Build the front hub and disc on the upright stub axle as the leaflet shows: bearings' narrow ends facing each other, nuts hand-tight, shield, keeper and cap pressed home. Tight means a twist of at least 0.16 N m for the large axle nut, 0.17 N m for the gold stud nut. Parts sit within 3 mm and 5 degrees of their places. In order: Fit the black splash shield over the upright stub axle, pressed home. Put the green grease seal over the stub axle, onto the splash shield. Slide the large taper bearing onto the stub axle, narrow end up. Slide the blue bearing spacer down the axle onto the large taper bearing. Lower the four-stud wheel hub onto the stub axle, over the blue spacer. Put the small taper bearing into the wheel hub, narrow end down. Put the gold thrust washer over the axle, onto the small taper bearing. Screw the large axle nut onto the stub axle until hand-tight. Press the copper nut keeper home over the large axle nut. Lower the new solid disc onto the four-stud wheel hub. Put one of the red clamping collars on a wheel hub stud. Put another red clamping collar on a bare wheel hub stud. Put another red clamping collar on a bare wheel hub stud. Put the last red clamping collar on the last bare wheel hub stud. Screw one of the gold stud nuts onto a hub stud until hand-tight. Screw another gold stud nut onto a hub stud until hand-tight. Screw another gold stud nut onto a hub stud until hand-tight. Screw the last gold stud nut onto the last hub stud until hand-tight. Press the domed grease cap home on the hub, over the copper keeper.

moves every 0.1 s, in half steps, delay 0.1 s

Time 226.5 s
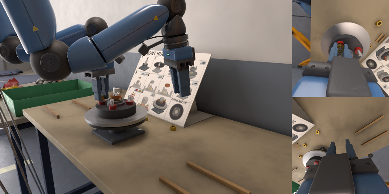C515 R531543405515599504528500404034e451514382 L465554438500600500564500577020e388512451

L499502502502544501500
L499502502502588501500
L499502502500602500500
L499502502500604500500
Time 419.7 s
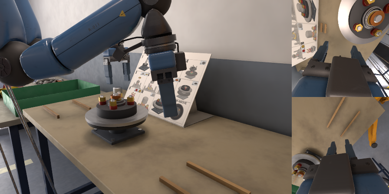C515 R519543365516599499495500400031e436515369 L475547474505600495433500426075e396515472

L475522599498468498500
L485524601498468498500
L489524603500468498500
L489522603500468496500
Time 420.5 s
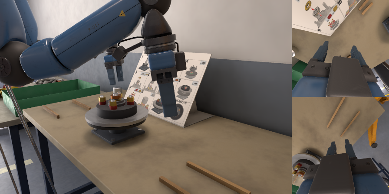C515 R519543365516599499495500400031e436515369 L468557520512599496476499403075e393515482

L489522603500466498500
L491522604502468498500
L491522604502468496500
L489522605502468496500
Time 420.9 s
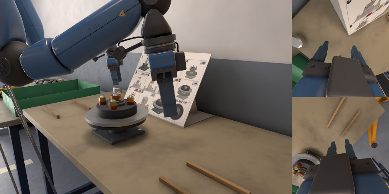C515 R519543365516599499495500400031e436515369 L465562543515599500501499400075e397513490

L489522605502468496500
L491522606502468496500
L491522606502466496500
L489520603502468496500
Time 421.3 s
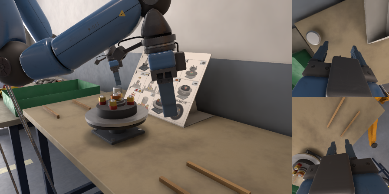C515 R519543365516599499495500400031e436515369 L463568566518598504526499403075e401508502

L490520596502470496500
L492518586502474496500
L493512568502482498500
L497506546502490500500
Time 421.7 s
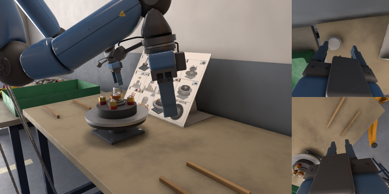C515 R519543365516599499495500400031e436515369 L460572583519598508543499410075e404502512

L499502522
L502500506
hold
hold
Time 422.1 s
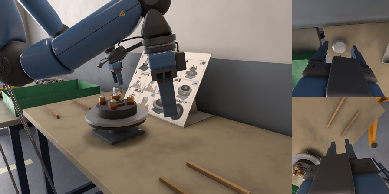C515 R519543365516599499495500400031e436515369 L460572588518598509545499411075e406498517

hold
hold
L500526498
L498552496
L498552496
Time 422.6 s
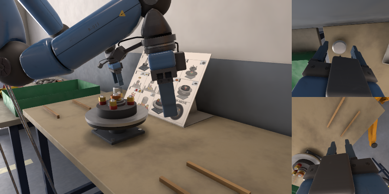C515 R519543365516599499495500400031e436515369 L460575587518598509545500411075e406498518

L500538498
L500520498
hold
hold
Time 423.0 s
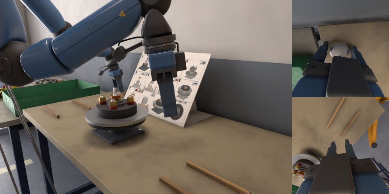C515 R519543365516599499495500400031e436515369 L460584587518598509545500411075e408496520

L498498500500502500460
L500500500500502500460
L500500500500500500460
L500500500500500500460
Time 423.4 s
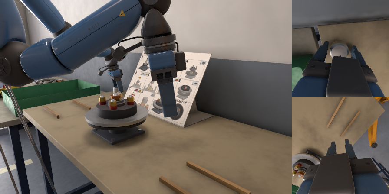C515 R519543365516599499495500400031e436515369 L460583587518598509544500410061e408495520

L500500500500500500460
L500500500500500500490
L500500500500500500490
L500500500500500500490
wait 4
L500476496
L501452486500498500500
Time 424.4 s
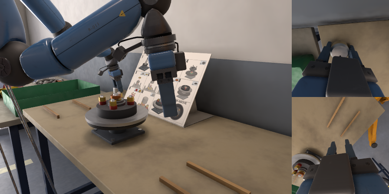C515 R519543365516599499495500400031e436515369 L460583587518598509545500410057e408495520

L505450454
L512460419500496500500
L513466401500494500500
L513470397500494500500
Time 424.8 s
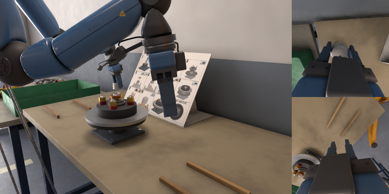C515 R519543365516599499495500400031e436515369 L462573574518598510547500412057e401507504

L515474397
L515474399498496500500
L513474399498494500500
L513474399498494500500
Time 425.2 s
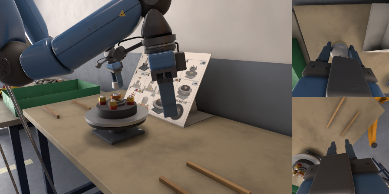C515 R519543365516599499495500400031e436515369 L465567552518598511550500413057e395513489

L515472397498494500500
L515472397500496500500
L515472397500496500500
L515472397498494500500
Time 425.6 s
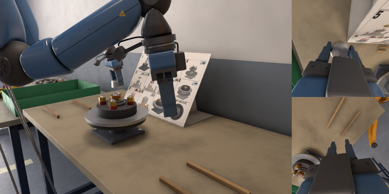C515 R519543365516599499495500400031e436515369 L468561529517598512553501415057e390516480

L513472399498494500500
L515474399498496498500
L515474399498496500500
L515472397498496500500
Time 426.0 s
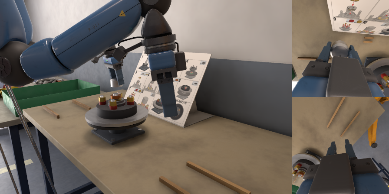C515 R519543365516599499495500400031e436515369 L471555507517598512557500418057e387516475

L515472397500494500500
L513472399500494500500
L515472399498496500500
L515474397498496500500
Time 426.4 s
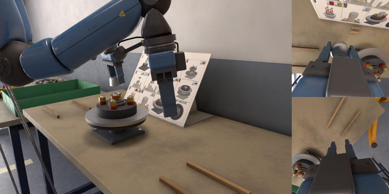C515 R519543365516599499495500400031e436515369 L474549485517598513560501420057e389516472

L515474397498494500500
L515476397
L515486395498496500500
L515492395500494500500
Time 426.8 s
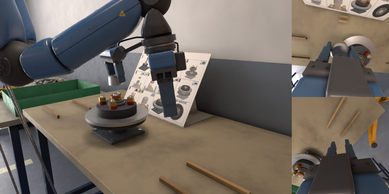C515 R519543365516599499495500400031e436515369 L477544462516598513563500422057e395515467

L515500403
L512506417498496500500
L508508438
L507506458
